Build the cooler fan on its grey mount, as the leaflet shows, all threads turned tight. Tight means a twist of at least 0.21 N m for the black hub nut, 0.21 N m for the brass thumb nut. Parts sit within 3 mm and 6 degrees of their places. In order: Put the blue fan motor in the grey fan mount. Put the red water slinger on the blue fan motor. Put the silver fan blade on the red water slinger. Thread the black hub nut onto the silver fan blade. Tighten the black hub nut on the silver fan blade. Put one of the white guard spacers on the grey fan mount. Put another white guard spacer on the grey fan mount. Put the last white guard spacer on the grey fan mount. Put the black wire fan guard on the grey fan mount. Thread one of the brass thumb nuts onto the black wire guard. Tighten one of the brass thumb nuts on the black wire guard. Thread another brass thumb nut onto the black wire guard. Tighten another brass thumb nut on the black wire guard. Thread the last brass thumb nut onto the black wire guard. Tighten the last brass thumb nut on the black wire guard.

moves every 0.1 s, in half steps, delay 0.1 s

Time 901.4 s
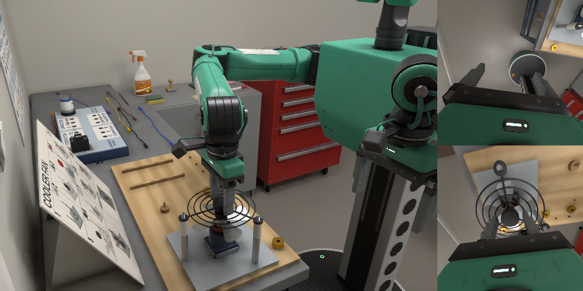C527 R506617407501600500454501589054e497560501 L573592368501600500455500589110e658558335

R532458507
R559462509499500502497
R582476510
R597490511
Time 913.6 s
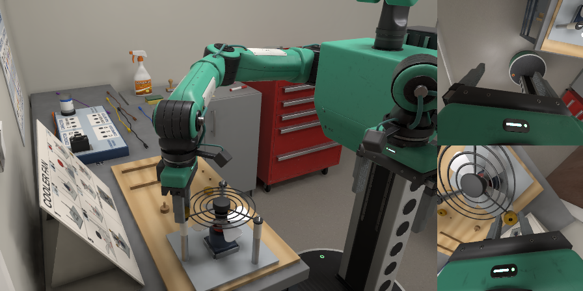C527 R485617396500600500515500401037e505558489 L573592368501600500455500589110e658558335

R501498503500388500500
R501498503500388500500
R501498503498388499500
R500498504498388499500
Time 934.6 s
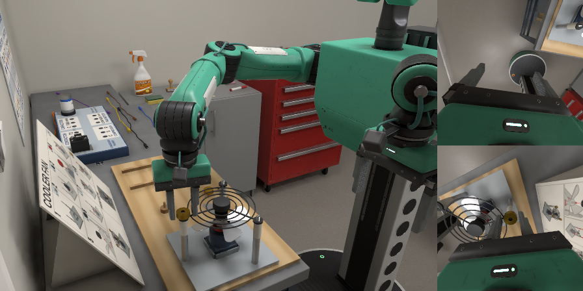C527 R485618396500600499411500454037e505557489 L573592368501600500455500589110e658558335

R501498503500392500500
R501498503500392500500
R501498503499390502500
R501498503499390502500
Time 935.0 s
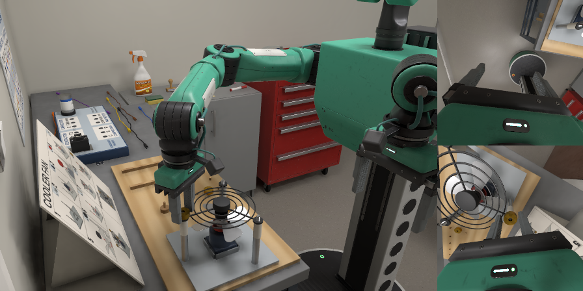C527 R485618396500600500481500402037e504558489 L573592368501600500455500589110e658558335

R500498504500392500500
R500498504500390500500
R501498503498390499500
R503498503498390499500
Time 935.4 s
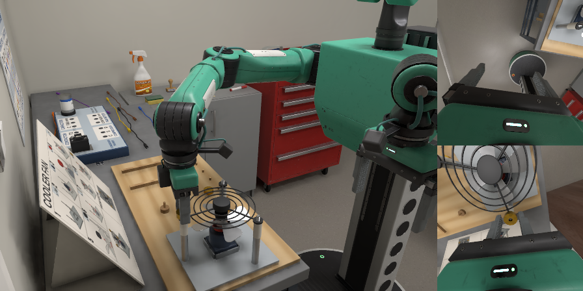C527 R485618396500600500548500413037e504560489 L573592368501600500455500589110e658558335

R500498504500392500500
R500496504500390500500
R501496503500390500500
R501498503498390499500
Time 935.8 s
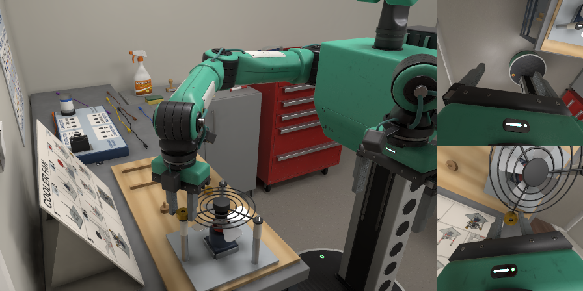C527 R485618396500600500599500483037e504561489 L573592368501600500455500589110e658558335

R503500503498390499500
R501498503500392500500
R501498503500390500500
R503498503498392499500
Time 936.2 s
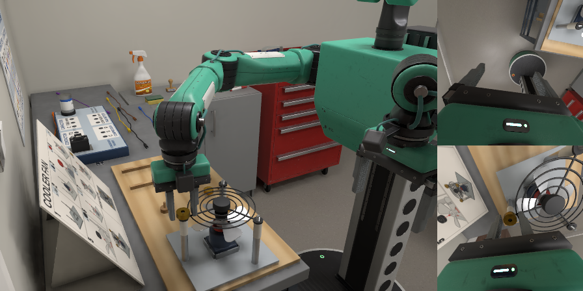C527 R485618396500600500580500559037e504562488 L573592368501600500455500589110e658558335

R502498505498426499500
R500498504500468500500
hold
R501498503500500500463
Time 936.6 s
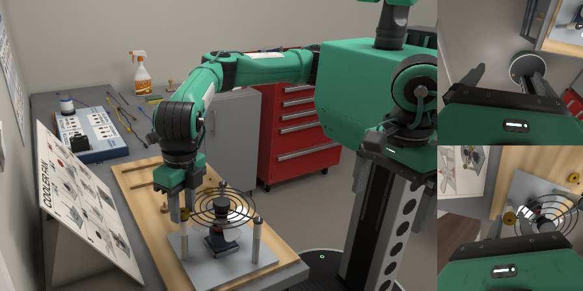C527 R485618396501600500556500583037e504563489 L573592368501600500455500589110e658558335

hold
hold
hold
R503498503500504500500
R503498503500534500500
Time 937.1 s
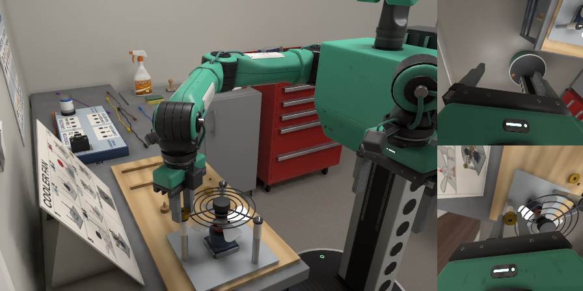C527 R485618396500600500556500583028e504563489 L573592368501600500455500589110e658558335

R503498503500572500500
R503498503500592500500
R503498503500598500500
R501498503500598500500
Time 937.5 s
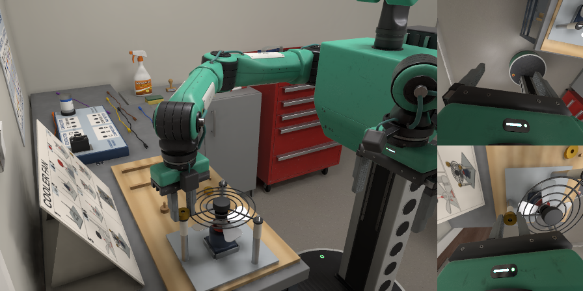C527 R485618396500600499590500544028e504562489 L573592368501600500455500589110e658558335

R501498503500598500500
R501498503500600500500e506494491
R501498503502600501500
R501498503502598501500
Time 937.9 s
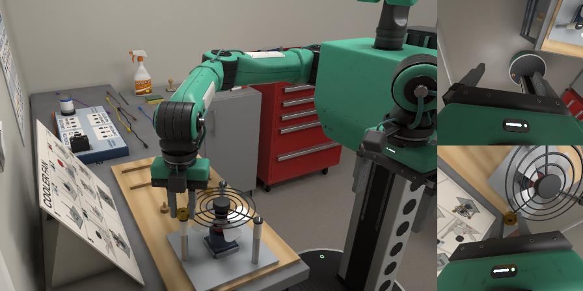C527 R485618396500600499596500473028e504561489 L573592368501600500455500589110e658558335

R500498504500598500500
R500498504500600500500
R500498504500598500500
R500498504500582500500
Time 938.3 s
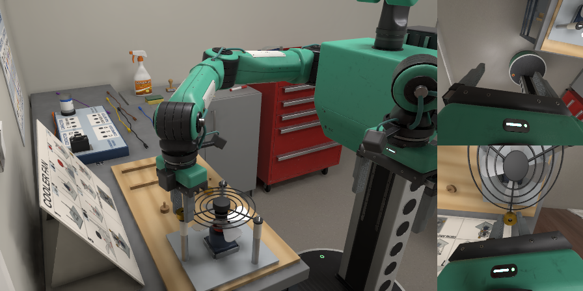C527 R485618396501600499547499412028e504560489 L573592368501600500455500589110e658558335

R500498504500562500500
R500498504500550500500
R500498504502548501500
R500498504502548501500
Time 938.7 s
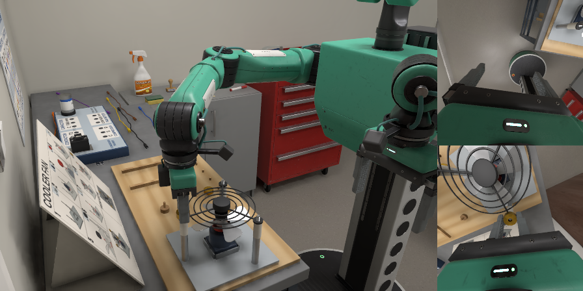C527 R485618396500600499508499400028e504559489 L573592368501600500455500589110e658558335

R500498504500548500500
R500498504500548500500
R500498504500546500500
R500498504500538500500
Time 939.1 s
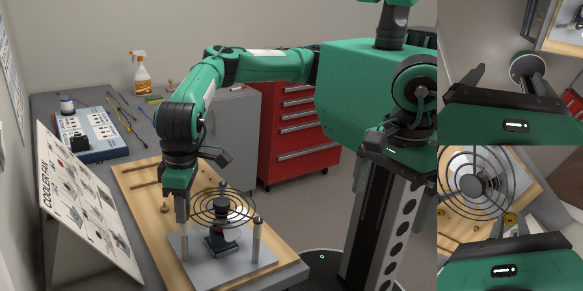C527 R485618396500600499474499404028e504559489 L573592368501600500455500589110e658558335

R500498504500526500500
R500498504500492500500
hold
R503498503
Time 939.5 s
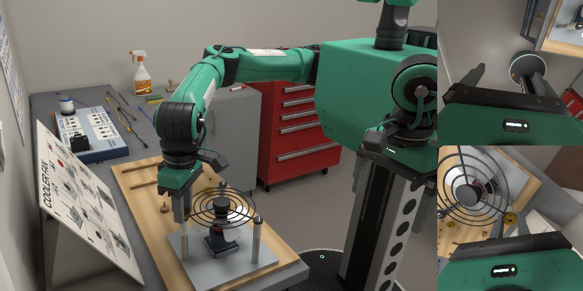C527 R485618396500600499471499404028e504559489 L573592368501600500455500589110e658558335

R503498503
hold
R503498503500504500500
R503498503500516500500
R503498503500530500500
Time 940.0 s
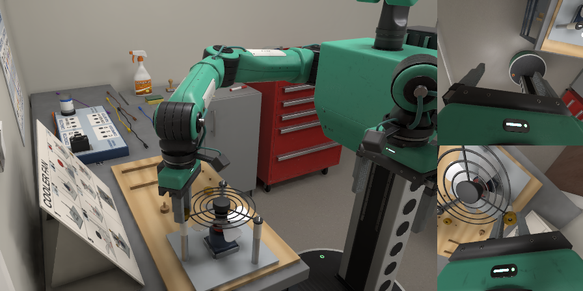C527 R485618396500600499465499406028e504559489 L573592368501600500455500589110e658558335

R503498503500536500500
R503498503500532500500
hold
hold
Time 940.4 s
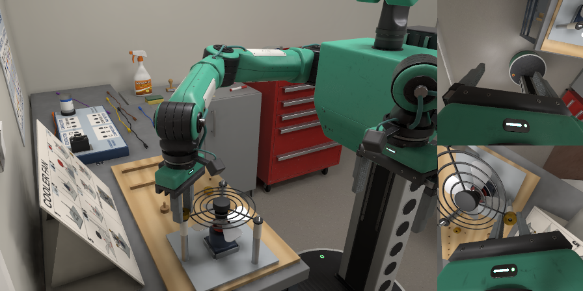C527 R485618396500600499451499413028e504558489 L573592368501600500455500589110e658558335

R503498503500506500516
hold
hold
hold
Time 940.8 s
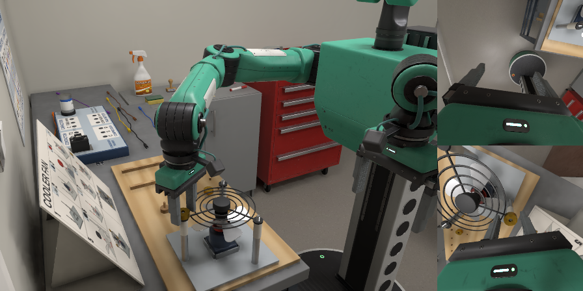C527 R486618396500600499449499414044e504558489 L573592368501600500455500589110e658558335

R500496504
R500482506498498499500
R501464509498494499500
R504458521500474500500
R507464535500448500500
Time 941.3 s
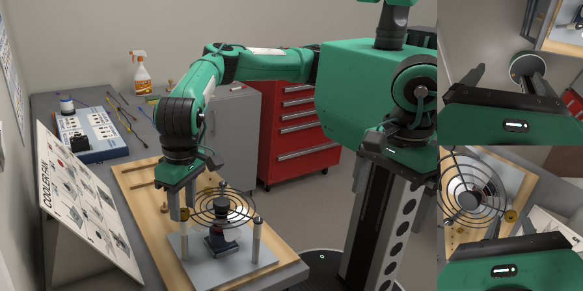C527 R486613398500600499456499410044e503555491 L573592368501600500455500589110e658558335

R508478549500426500500
R509490558500412500500
R512498561500406500500
R512500561498406499500
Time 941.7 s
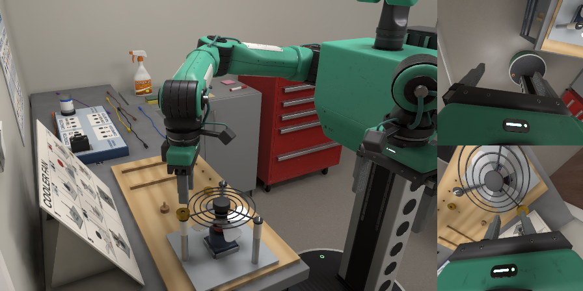C527 R487610407500600499506499400044e497554503 L573592368501600500455500589110e658558335

R513500564498406499500
R512500565500406500500
R511500567500408500500
R513500570500408500500
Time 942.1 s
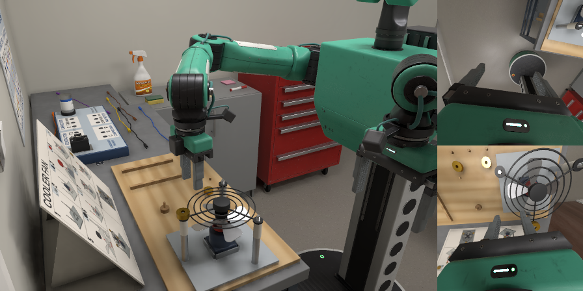C527 R489611420501600499568499427044e492555517 L573592368501600500455500589110e658558335

R513500570500406500500
R513502570500406500500
R511510567500406500500
R512516565500406500500e491512555
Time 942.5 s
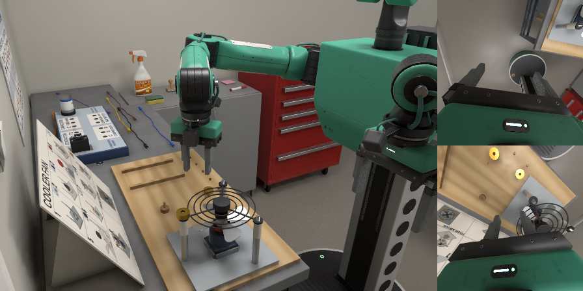C527 R492612436501600499600499496044e488557531 L573592368501600500455500589110e658558335

R510524560500406500500
R510530556500406500500
R511542552500406500500
R510548549500408500500
